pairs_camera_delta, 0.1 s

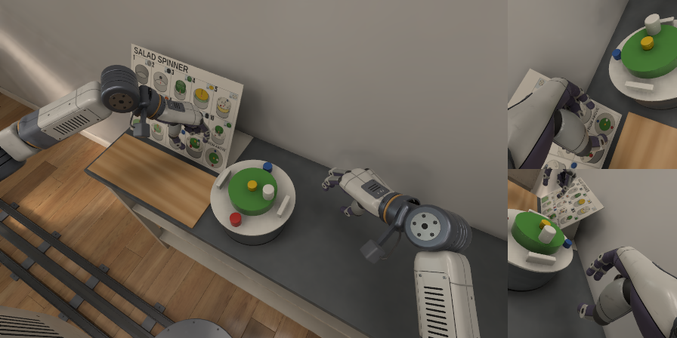R 190 65 619, -15 27 95, -48 -86 17, 46, tips 15 16 124, 24 77 126, 6 77 125, -9 40 66, -21 39 60. L -158 -71 713, 2 56 83, -93 31 -18, 29, tips 15 -16 124, 15 -77 126, 6 -44 74, -10 -40 66, -21 -39 59. Base. Camera 753, -2 -55 -83

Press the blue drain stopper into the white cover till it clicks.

done
